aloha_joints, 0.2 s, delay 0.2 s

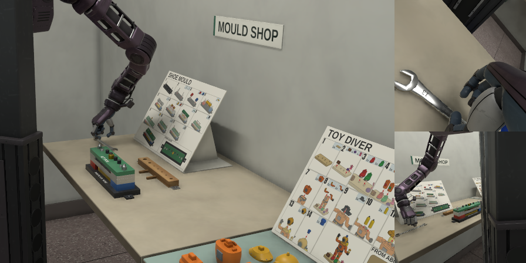R joints 40 38 -88 75 90 -60 -113, 321 -155 26, 9 -6 -99, -77 63 -11, 12, tips 14 22 90, 15 57 91, 5 37 62, -8 33 56, -18 33 50. Torso joints 852. Base. Camera -1423 -979 594, 93 25 -27, 27 -96 4
[0.690, 0.658, -1.534, 1.306, 1.576, -1.052, -1.965, 0.15, 0.014, 0.022, 0.090, 0.015, 0.057, 0.091, 0.005, 0.037, 0.062, -0.008, 0.033, 0.056, -0.018, 0.033, 0.050, 0.852, 0.000, 0.000, 0.000]

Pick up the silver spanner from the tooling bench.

[0.667, 0.641, -1.526, 1.242, 1.588, -1.042, -2.020, 0.16, 0.014, 0.022, 0.090, 0.015, 0.057, 0.091, 0.005, 0.037, 0.062, -0.008, 0.033, 0.056, -0.018, 0.033, 0.050, 0.852, 0.000, 0.000, 0.000]
